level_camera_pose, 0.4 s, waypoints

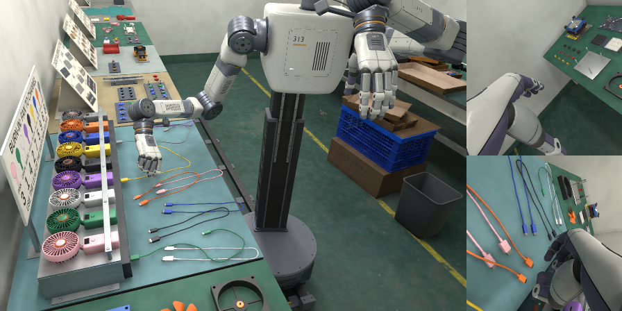R -261 710 961, -30 91 -28, 68 0 -73, 10, tips 18 29 106, 18 65 108, 6 44 74, -10 40 66, -21 39 59. L 277 293 691, 0 100 0, -4 0 100, 96, tips 15 12 123, 21 -106 124, 4 -106 125, -13 -107 122, -28 -104 102. Base. Camera 791, 3 54 84, 100 -5 0
R435677490470591472568500427010t500500500i500500500m500500500r500500500l500500500 L569573423500600500496500600096t500500500i500500500m500500500r500500500l500500500 B500500500

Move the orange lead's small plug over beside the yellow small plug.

R429699487470591471569500427010r500500499
